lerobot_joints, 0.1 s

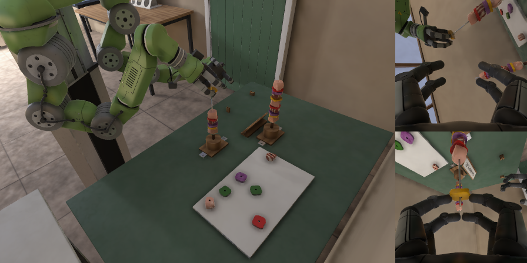R joints -24 -24 78 95 53 -131 -46, 487 5 273, 61 36 -71, -51 86 1, 28, tips 18 -22 131, 18 21 131, -18 9 127, -18 -9 127. L joints 37 -34 76 45 151 -127 -80, 464 189 214, 41 -87 28, 62 4 -79, 60, tips 18 38 139, 18 -38 138, -18 -38 138, -18 38 139. Torso joints 589. Base. Camera 649 -670 670, -26 72 -65, 96 28 -7
{"right_j1.pos": -23.8, "right_j2.pos": -24.4, "right_j3.pos": 77.6, "right_j4.pos": 95.3, "right_j5.pos": 52.5, "right_j6.pos": -130.6, "right_j7.pos": -45.9, "right_grip.pos": 22, "right_thumb_x.pos": 17.9, "right_thumb_y.pos": -22.5, "right_thumb_z.pos": 131.0, "right_index_x.pos": 18.4, "right_index_y.pos": 21.1, "right_index_z.pos": 131.5, "right_middle_x.pos": -18.4, "right_middle_y.pos": 8.5, "right_middle_z.pos": 126.6, "right_ring_x.pos": -18.4, "right_ring_y.pos": -8.9, "right_ring_z.pos": 126.8, "left_j1.pos": 36.7, "left_j2.pos": -34.1, "left_j3.pos": 76.0, "left_j4.pos": 45.5, "left_j5.pos": 151.1, "left_j6.pos": -127.0, "left_j7.pos": -79.5, "left_grip.pos": 48, "left_thumb_x.pos": 18.4, "left_thumb_y.pos": 38.2, "left_thumb_z.pos": 138.6, "left_index_x.pos": 18.4, "left_index_y.pos": -38.1, "left_index_z.pos": 138.4, "left_middle_x.pos": -18.4, "left_middle_y.pos": -38.1, "left_middle_z.pos": 138.5, "left_ring_x.pos": -18.4, "left_ring_y.pos": 38.2, "left_ring_z.pos": 138.6, "t1.pos": 589.2, "forward.pos": 0.0, "left.pos": 0.0, "turn_left.pos": 0.0}

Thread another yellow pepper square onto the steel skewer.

{"right_j1.pos": -23.8, "right_j2.pos": -25.9, "right_j3.pos": 70.8, "right_j4.pos": 99.7, "right_j5.pos": 48.4, "right_j6.pos": -124.2, "right_j7.pos": -50.2, "right_grip.pos": 10, "right_thumb_x.pos": 18.3, "right_thumb_y.pos": -15.8, "right_thumb_z.pos": 127.4, "right_index_x.pos": 17.4, "right_index_y.pos": 9.6, "right_index_z.pos": 126.9, "right_middle_x.pos": -18.4, "right_middle_y.pos": 8.4, "right_middle_z.pos": 126.7, "right_ring_x.pos": -18.4, "right_ring_y.pos": -8.8, "right_ring_z.pos": 126.9, "left_j1.pos": 36.7, "left_j2.pos": -34.2, "left_j3.pos": 76.0, "left_j4.pos": 45.5, "left_j5.pos": 151.1, "left_j6.pos": -127.0, "left_j7.pos": -79.5, "left_grip.pos": 48, "left_thumb_x.pos": 18.4, "left_thumb_y.pos": 38.2, "left_thumb_z.pos": 138.6, "left_index_x.pos": 18.4, "left_index_y.pos": -38.1, "left_index_z.pos": 138.5, "left_middle_x.pos": -18.4, "left_middle_y.pos": -38.1, "left_middle_z.pos": 138.5, "left_ring_x.pos": -18.4, "left_ring_y.pos": 38.1, "left_ring_z.pos": 138.6, "t1.pos": 589.2, "forward.pos": 0.1, "left.pos": -0.2, "turn_left.pos": 0.0}
